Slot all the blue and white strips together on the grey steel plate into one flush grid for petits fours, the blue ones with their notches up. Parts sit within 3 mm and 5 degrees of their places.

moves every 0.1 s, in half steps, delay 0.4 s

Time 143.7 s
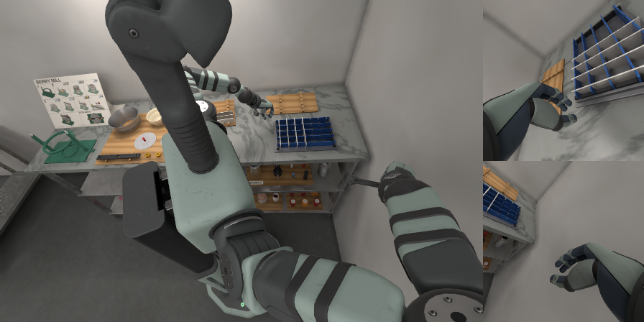C554 R581639322511598513563483575014t513526605i520553606m505552606r491534555e537559241 L506697457503600498415502447015t512474605i520448605m505447606r492466555e423612435

L379498540501448502500
L381498539501448502500
L381498539499450503500
L383498538499452503500
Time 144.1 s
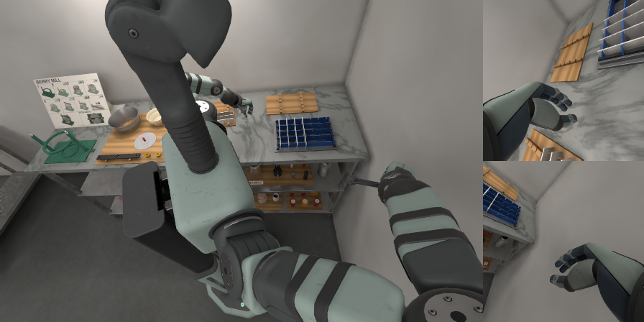C554 R581639322511598513563483575014t513526605i520553606m505552606r491534555e537559241 L481697466503600499440501420015t512474605i520448605m505447606r492466555e409608426

L393498533501456502500
L407498528501460502500
L430500521501470502500
L453504514501480502500
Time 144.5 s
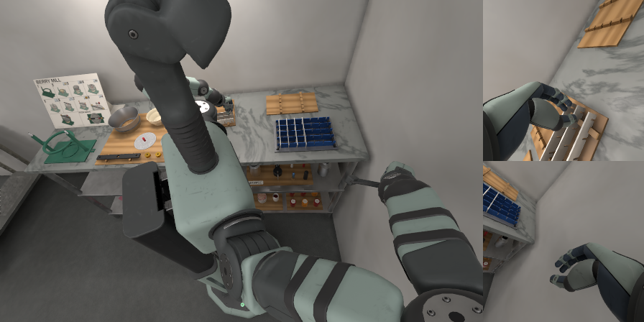C554 R581639322511598513563483575014t513526605i520553606m505552606r491534555e537559241 L453697476501600499477500403015t512474605i520448605m505447606r492466555e400605418

L474512506501490502500
L487518502500496500500
L497516499
L499510498
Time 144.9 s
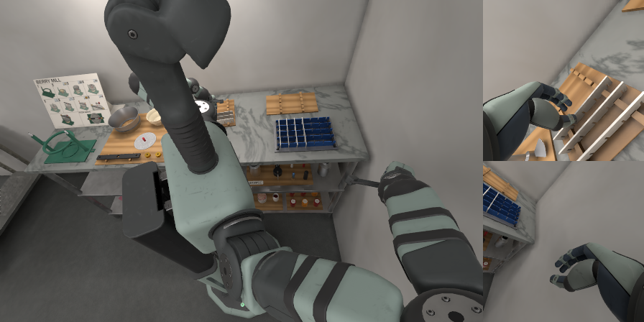C554 R581639322511598513563483575014t513526605i520553606m505552606r491534555e537559241 L437697481501600500501500400015t512474605i520448605m505447606r492466555e399604416

hold
hold
hold
L501504497
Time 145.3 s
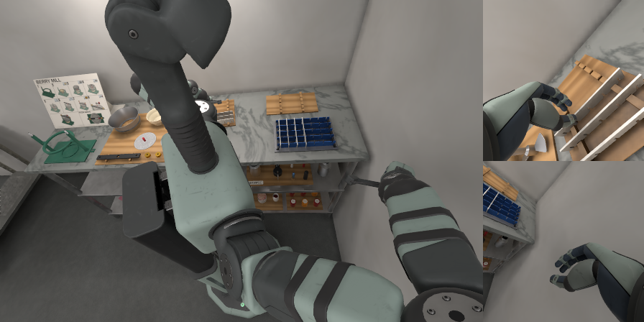C554 R581639322511598513563483575014t513526605i520553606m505552606r491534555e537559241 L434700483500600500506500400015t512474605i520448605m505447606r492466555e399606417

L501510497
L501522497
L499530498t500496500i500502500m500503500
L499526498t500493500i500505500m500506500
L499516498i500506500m500506500
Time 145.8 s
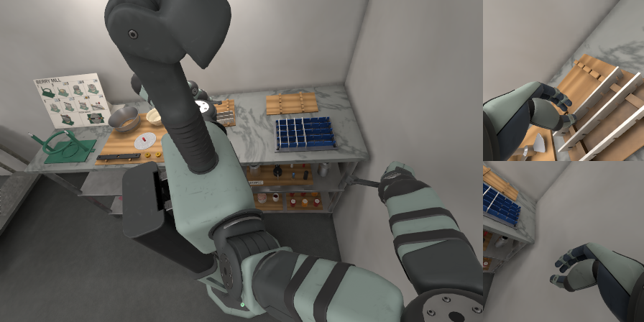C554 R581639322511598513563483575014t513526605i520553606m505552606r491534555e537559241 L434701483500600500506500400015t512474605i520448605m505447606r492466555e400606417

L498506496501498502500t500493500i500506500m500506500
Lt500494500i500506500m500506500
Lt501497499i499502499m500502499
Lt501494498i499502499m500502498r500500499
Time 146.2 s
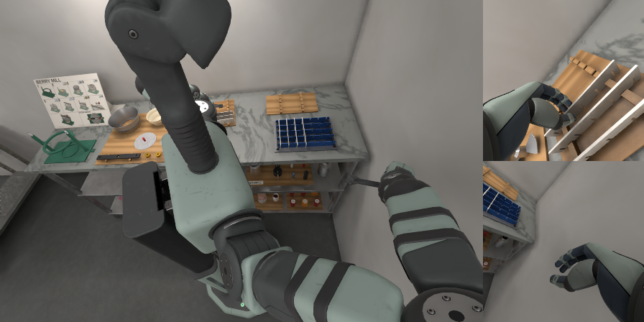C554 R581639322511598513563483576014t513526605i520553606m505552606r491534555e537559241 L434707483500600500506500400010t512471605i520449606m505450606r492466555e402608419

Lt501494497r500500498
Lr500500497
Lt500496498
L501488497t500497499r500499498
